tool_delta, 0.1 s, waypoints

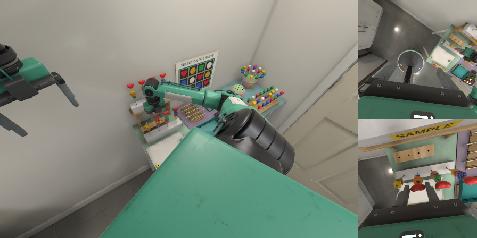R -130 592 533, 0 100 0, 84 0 54, 43. L -323 248 229, 0 100 0, 59 0 80, 110. Camera 774, 0 75 66, 100 0 0

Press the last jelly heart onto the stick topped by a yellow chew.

R435498505501500500500 L499500500500500500500
